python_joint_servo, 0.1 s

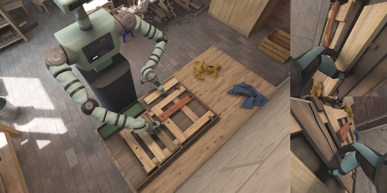R joints 66 17 -75 43 114 -39 -65, 588 1 52, 34 -1 -94, 3 100 0, 49, tips 13 9 105, 20 70 105, 6 71 105. L joints 23 48 -60 119 31 -103 94, 372 234 39, 1 34 -94, -100 3 0, 49, tips 13 -8 105, 20 -70 106, 5 -70 105. Torso joints 336. Base. Camera 823 -211 1085, -41 27 -87, 64 76 -7
right.servo_j([1.151, 0.290, -1.315, 0.750, 1.988, -0.682, -1.130])
right.gripper.move(0.049)
right.move_thumb(0.013, 0.009, 0.105)
right.move_index(0.020, 0.070, 0.105)
right.move_middle(0.006, 0.071, 0.105)
left.servo_j([0.401, 0.843, -1.039, 2.077, 0.546, -1.803, 1.648])
left.gripper.move(0.049)
left.move_thumb(0.013, -0.008, 0.105)
left.move_index(0.020, -0.070, 0.106)
left.move_middle(0.005, -0.070, 0.105)
torso.move(0.336)
base.move(0.000, 0.000, 0.000)

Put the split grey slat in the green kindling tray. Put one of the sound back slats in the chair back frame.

right.servo_j([1.159, 0.306, -1.324, 0.778, 1.979, -0.681, -1.103])
right.gripper.move(0.034)
right.move_thumb(0.014, 0.029, 0.102)
right.move_index(0.019, 0.059, 0.104)
right.move_middle(0.005, 0.060, 0.103)
left.servo_j([0.404, 0.850, -1.028, 2.099, 0.564, -1.818, 1.641])
left.gripper.move(0.034)
left.move_thumb(0.014, -0.029, 0.102)
left.move_index(0.019, -0.060, 0.105)
left.move_middle(0.005, -0.059, 0.103)
